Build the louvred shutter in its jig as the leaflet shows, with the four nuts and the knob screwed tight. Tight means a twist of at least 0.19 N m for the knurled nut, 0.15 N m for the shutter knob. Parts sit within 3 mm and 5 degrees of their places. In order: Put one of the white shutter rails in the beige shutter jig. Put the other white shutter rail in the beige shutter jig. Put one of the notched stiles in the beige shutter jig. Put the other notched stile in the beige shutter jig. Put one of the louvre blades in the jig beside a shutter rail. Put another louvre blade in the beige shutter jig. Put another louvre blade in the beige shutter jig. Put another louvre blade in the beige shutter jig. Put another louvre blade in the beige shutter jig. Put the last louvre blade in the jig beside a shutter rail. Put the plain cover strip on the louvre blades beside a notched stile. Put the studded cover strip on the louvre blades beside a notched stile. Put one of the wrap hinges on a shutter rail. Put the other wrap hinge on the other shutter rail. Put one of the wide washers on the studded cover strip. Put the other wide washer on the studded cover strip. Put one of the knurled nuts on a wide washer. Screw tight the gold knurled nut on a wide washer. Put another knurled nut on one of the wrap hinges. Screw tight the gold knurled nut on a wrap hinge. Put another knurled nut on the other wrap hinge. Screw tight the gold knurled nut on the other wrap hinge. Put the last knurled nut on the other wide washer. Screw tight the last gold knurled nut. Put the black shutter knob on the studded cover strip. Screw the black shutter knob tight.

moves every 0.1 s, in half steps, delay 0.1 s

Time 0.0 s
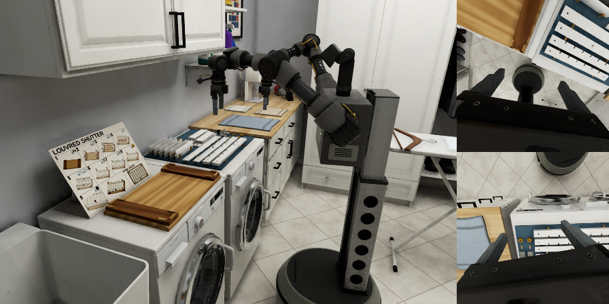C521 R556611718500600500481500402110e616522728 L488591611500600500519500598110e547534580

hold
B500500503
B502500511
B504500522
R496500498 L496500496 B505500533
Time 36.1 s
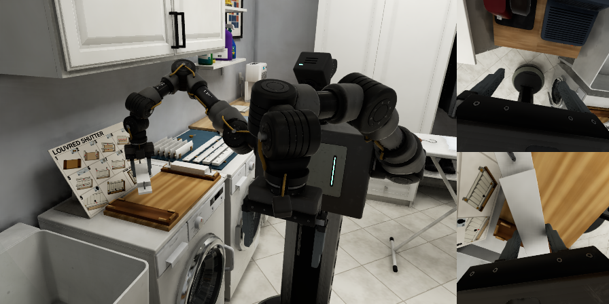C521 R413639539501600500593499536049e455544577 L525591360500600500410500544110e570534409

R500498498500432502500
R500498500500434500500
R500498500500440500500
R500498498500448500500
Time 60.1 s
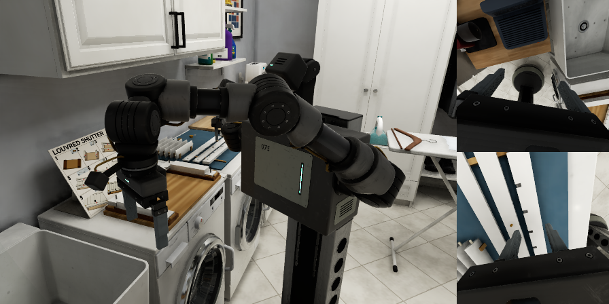C521 R490653683499600500593501463051e501568616 L462591376500600500434500575110e522534403

R502502500
hold
hold
R500514500
R500528500
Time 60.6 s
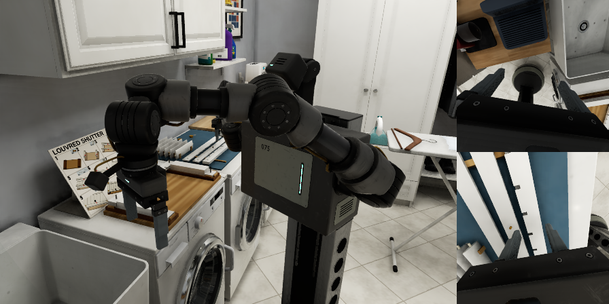C521 R491654684500600500593500463051e501570616 L462591376500600500434500575110e522534403

R500542500
R500544500
R500542500
R502534500
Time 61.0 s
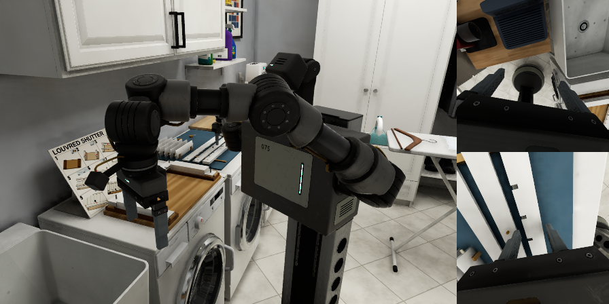C521 R491661684500600500593500463051e501575617 L462591376500600500434500575110e522534403

R502526498502502500500
R500518498
R500510500
hold
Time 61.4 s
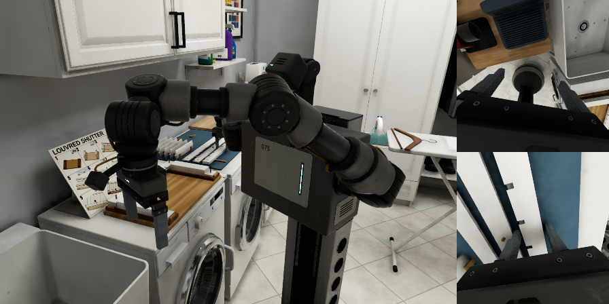C521 R491667684500600500592500462051e501579618 L462591376500600500434500575110e522534403

hold
hold
R500498498500500500480
hold
hold
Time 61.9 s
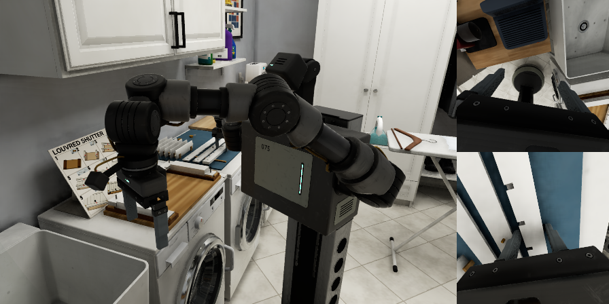C521 R491668684500600500592500462050e501579618 L462591376500600500434500575110e522534403

R500500500
hold
hold
R500480500
R500458500
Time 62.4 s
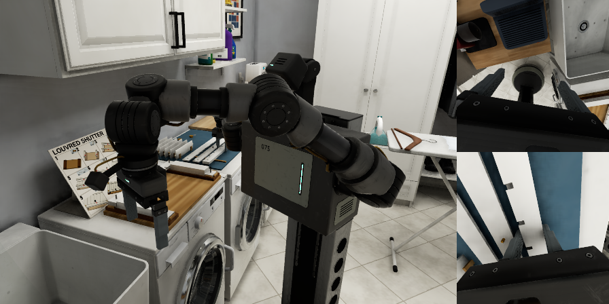C521 R491668684500600500592500462040e501579618 L462591376500600500434500575110e522534403

R502432500
R502418498
R502406498
R502402498
